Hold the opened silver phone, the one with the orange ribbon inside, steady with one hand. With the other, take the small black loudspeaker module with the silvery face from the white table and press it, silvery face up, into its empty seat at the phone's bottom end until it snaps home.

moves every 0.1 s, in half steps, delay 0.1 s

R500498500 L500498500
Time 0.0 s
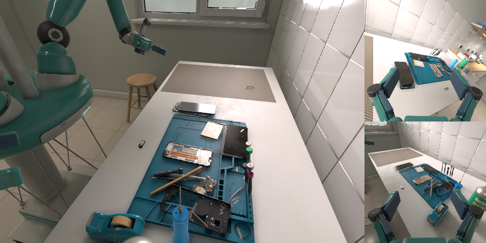C536 R432554306578523559561492421096e359482303 L471557461570510429439457433096e408483504

R503502508499502504500 L504500486504504501500
R509506521500504512500 L513506467510508501500
R515512538499506520500 L522512447516512502500
R517518551498510526500 L529518427520518503500
R520524559497512532500 L534522416524520503500
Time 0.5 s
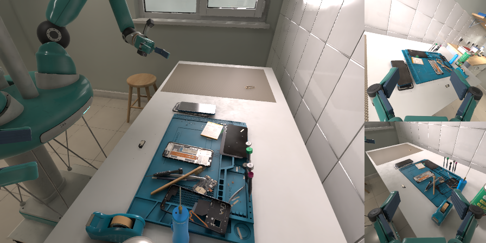C536 R435557312577531556559499419096e359480306 L475560452564517425434462435096e411482501

R521526564497510534500 L535524412528522504500
R521526564497510536500 L537524410527522506500
R517526563495512536490 L537524410527522506481
R517526563493512535500 L537524410528522504500
R517528563493512533480 L535526410528522504462
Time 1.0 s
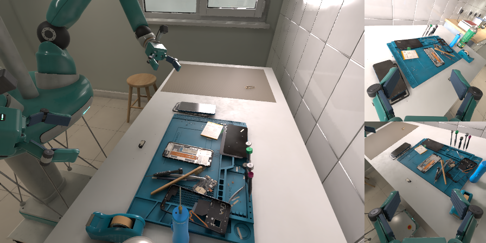C536 R440564330568557546548513413093e361473315 L485567428547539421423475442096e421483489

R520530561491514533500 L537528410528522504500
R520532561491516533488 L537530410530520504460
R520532561490518531500 L537532410528520502461
R520534561488520529484 L537534412526520500460
R517528551489518521500 L533528428520516499470
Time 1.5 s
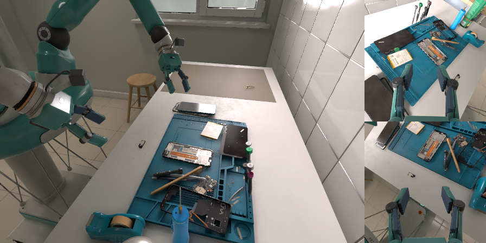C536 R446574347553579531529517406064e370471323 L495576403529560426412486454042e433488472

R511520536492514513500 L521520452512510498500
R505514525493510509500 L513512467508506499500
R507510521493508505500 L510510471506506499500
R509510521495508503500 L512512471506506499500
R509514523495510505490 L512514471506506499480
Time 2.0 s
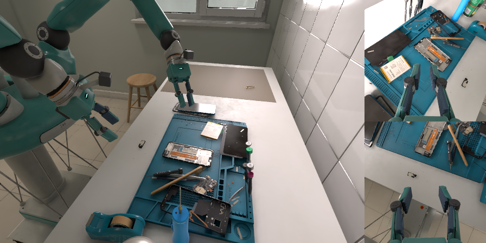C536 R449579355547586519517513402055e380471329 L500581391523568430408491461020e439494460

R513526536491516505500 L518522456510512499500
R519540553487524506500 L525534435516518500500
R527552563487530504500 L531546424520520501500
R529560563488534498500 L531552424524520501500
R527558554491530495500 L523550437524514499500
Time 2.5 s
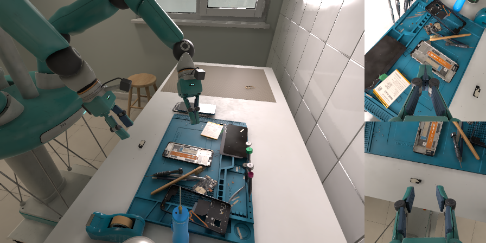C536 R454590368545589501496503400045e395476341 L507591376513577438404495474000e446506446

R521548539495524493500 L519540454523508497500
R513536524497518493500 L512526469519504497500
R508522515499512494500 L507516483512502498500
R503510508 L503506492
L502500498
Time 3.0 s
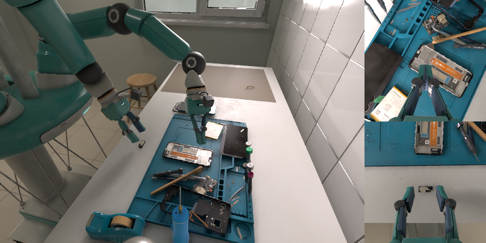C536 R459601376549587489478500402045e410486357 L511600366510587451402499480000e448524430

R498498500500500500500 L500498500500500498500
hold
L498496500
R500496502
hold
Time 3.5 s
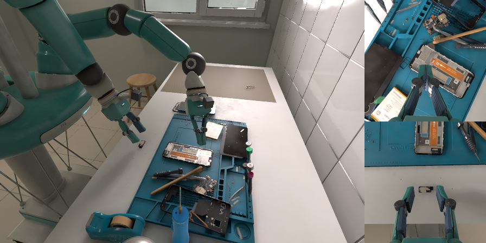C536 R459602376549587489478500402045e410487357 L511600366510587451402500480000e448524430

L498494500
L498492500
hold
R498498500
hold
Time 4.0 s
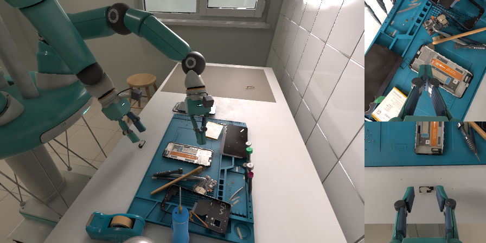C536 R459602377549587489478500402045e410487357 L511600366510587451402500480000e448524430

L500500500
R504510499500502500500 L498512498
R509526495500504500500 L499528496
R511528495 L499534496
R508522497500502500500 L499528496
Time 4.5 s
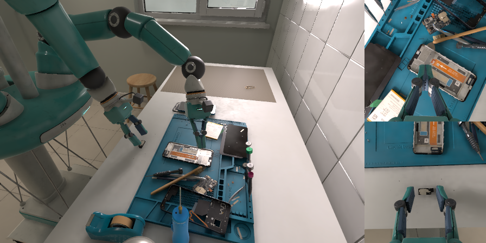C536 R460606376548587488476500403045e412490357 L511604365510587451402500480000e448526429

R504514499 L498520498
R500506500 L498514500
R500500500 L498512502
R500500500
hold
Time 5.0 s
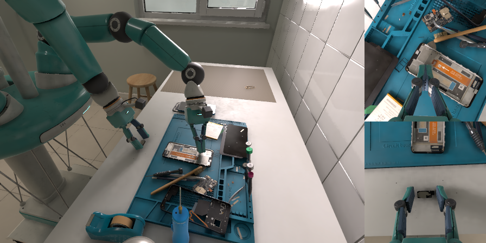C536 R461609376548587488476500403045e415493358 L511607364511586451402501479000e448530428

R500498500500500500481
hold
hold
hold
hold
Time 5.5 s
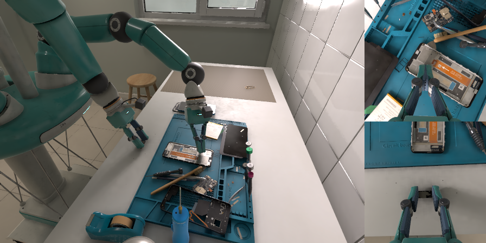C536 R461609376548587488476500403027e415493358 L511607364511586450402500479000e448530428

hold
hold
hold
hold
hold
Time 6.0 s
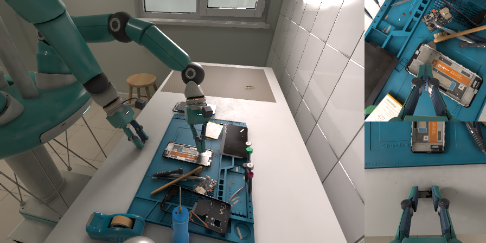C536 R461609376548587488476500403027e415493358 L511607364511586450402500479000e448530428

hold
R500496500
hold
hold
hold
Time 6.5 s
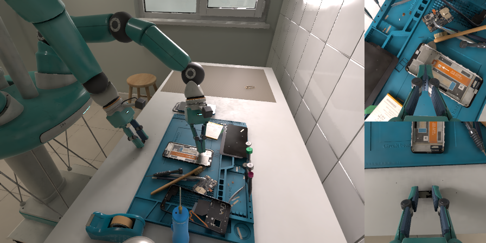C536 R461608376548587488476500403027e415493357 L511607364511586450402500479000e448530428

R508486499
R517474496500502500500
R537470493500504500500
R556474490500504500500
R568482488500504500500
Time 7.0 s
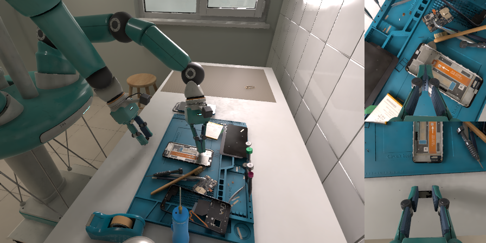C536 R467604375548587487474500404028e414491357 L511607364511586450402501479000e448530428

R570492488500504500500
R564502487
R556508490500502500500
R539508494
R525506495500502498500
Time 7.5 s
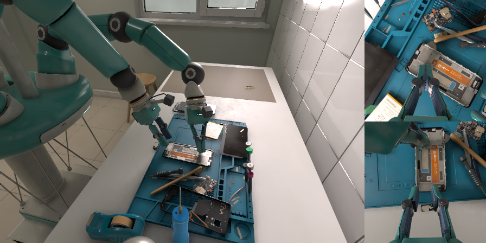C536 R484604372547587486471500404026e417496356 L511607364511586451402500479000e448530428

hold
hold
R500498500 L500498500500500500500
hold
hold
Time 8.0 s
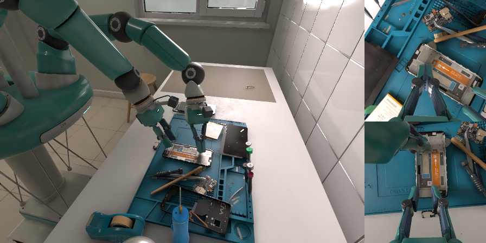C536 R486605371548587485470500405026e419499356 L511607364511586450402500479000e448530428

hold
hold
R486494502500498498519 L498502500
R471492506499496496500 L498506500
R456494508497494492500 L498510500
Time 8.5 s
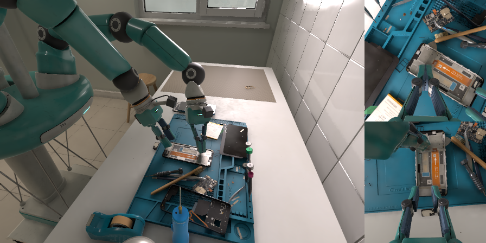C536 R484604371549586486471501404026e418498356 L511607364511586450402501479000e448530428

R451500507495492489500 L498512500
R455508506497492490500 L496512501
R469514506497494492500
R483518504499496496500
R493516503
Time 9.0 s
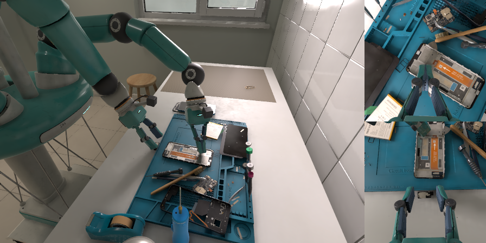C536 R473606373557581487477500403045e416495356 L512608364511586450402501479000e448530428

R500512500
R502508500
R500504500
hold
hold
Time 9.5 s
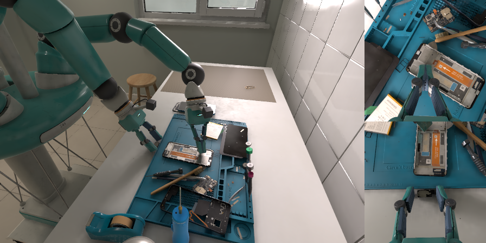C536 R473609373557581487478500402045e418498356 L512608364511586450402501479000e448530428

R500498500500500500481
hold
hold
hold
hold
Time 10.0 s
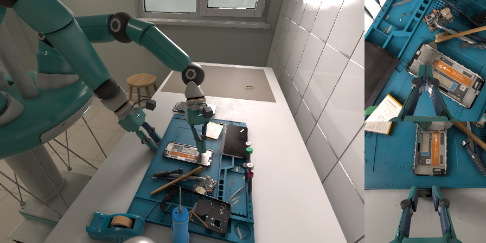C536 R473609373557581487478500402027e418498356 L512608364511586450402501479000e448530428

hold
hold
hold
R502486500
R504474499
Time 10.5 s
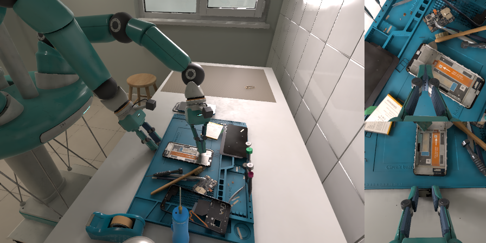C536 R473609373557581487478500402027e418498356 L512608364511586450402501479000e448530428

R514468498500504500500
R527472496500506500500
R543482494500508500500
R549494493500510500500
R541504494500508500500
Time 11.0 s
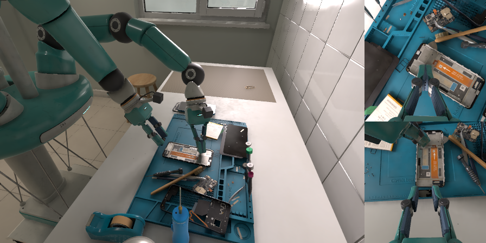C536 R480603372556581484473500404027e416495356 L512608364511586450402501479000e448530428

R527510496
hold
hold
R500498500
hold
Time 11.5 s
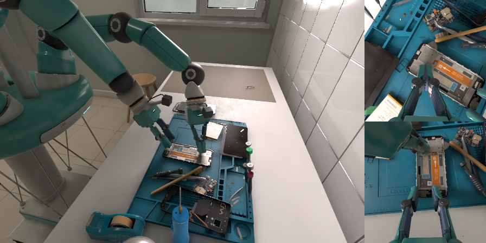C536 R485604371556581483470500404027e419498357 L512608364511586450402501479000e448530428

R500500500
R500504502500502500500
R500510502
R500508502500502500500
R500504500500502500506
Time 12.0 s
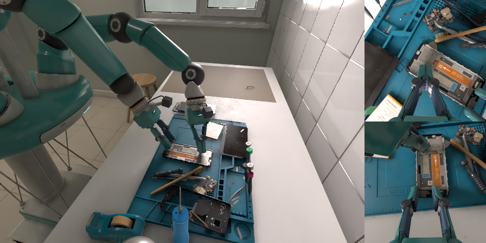C536 R485606372556581482470500405027e419499357 L512608364511586450402501479000e448530428

hold
hold
hold
hold
hold
R500496500
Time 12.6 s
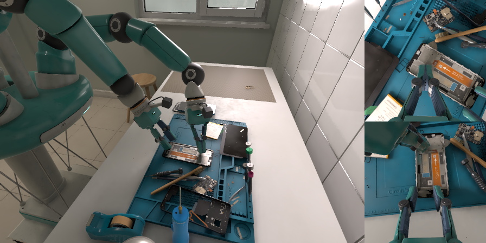C536 R485606372556581482469500405033e420500358 L512608364511586450402501479000e448530428

R500492500500500500467
hold
R500496500
hold
hold
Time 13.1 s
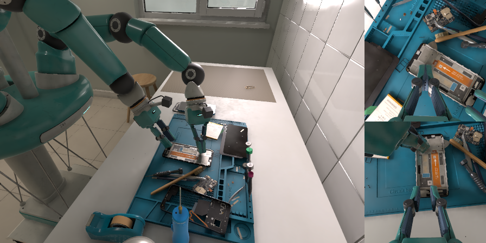C536 R485606372556581482469500405014e419499358 L512608364511586450402501479000e448530428

hold
hold
R504502499
R508506497
R507510497
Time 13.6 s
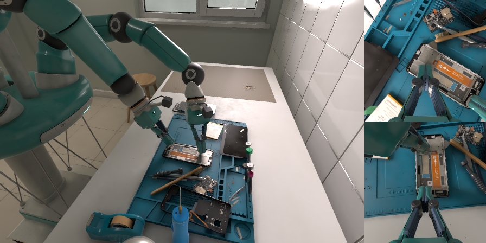C536 R485606372556581482469500405000e419500357 L512608364511586450402501479000e448530428

R502510498
R500512500
R500516500
hold
hold
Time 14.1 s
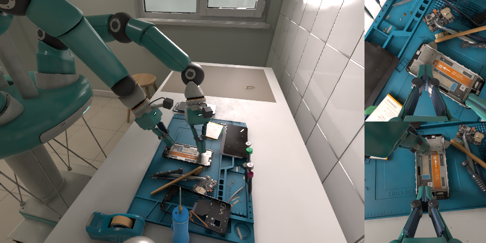C536 R486607371556580482469500405000e420501357 L511608364512586450402501479000e448530428

R500498500
R496480499 L496508501
R488460500 L496496501
R475448505500500500530 L495480505502500500524
R460448508 L497456518
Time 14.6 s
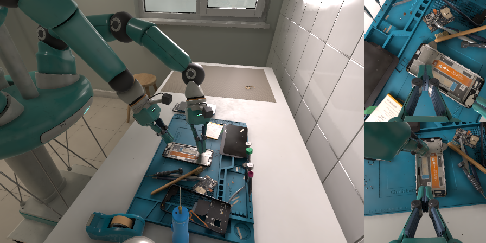C536 R485603371556581482469500405000e418497357 L511608364511586450402501479000e448530428

R448452511500500500540 L502440531500500500540
R444462510500500500540 L506442545500500500540
R446470510500500500540 L506450553500500500540
R458480508500500500540 L507462549500500500540
R471486506500500500540 L505476539500500500540
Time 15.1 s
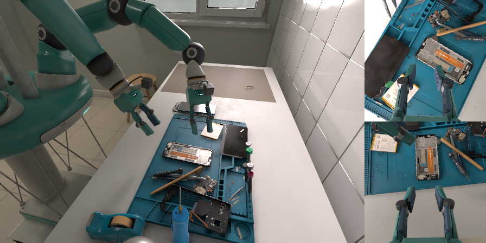C536 R471591374556581482469501405048e409485357 L512594375511586451402501479045e448518436

R484494502500500502540 L501488522500500500540
R494496499500500502527 L499494508500500500530
L500498500
R500498500
hold
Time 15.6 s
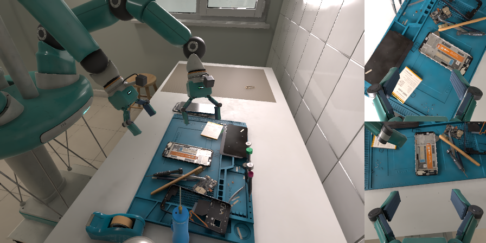C536 R468590374556581482469500405096e407483357 L513592379511586451402501479096e448514440

hold
hold
R498498502
L498500502
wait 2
L500496500
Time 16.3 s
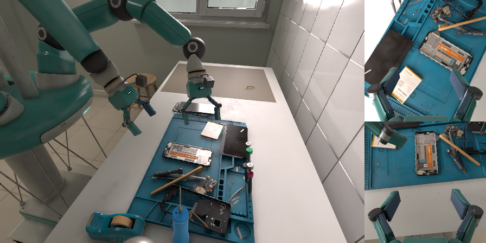C536 R468591375555581482469500405096e407483358 L513593379511586451402501479096e448514440

hold
hold
hold
hold
hold
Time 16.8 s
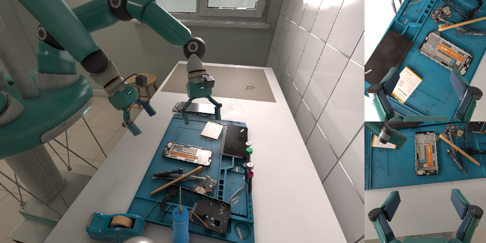C536 R468591375555581482469500405096e407483358 L513593379511586451402501479096e448515440

hold
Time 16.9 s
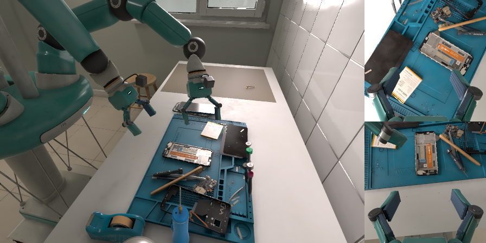C536 R468591375555581482469500405096e407483358 L513593379511586451402501479096e448515440

hold
hold
hold
hold
hold
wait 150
done
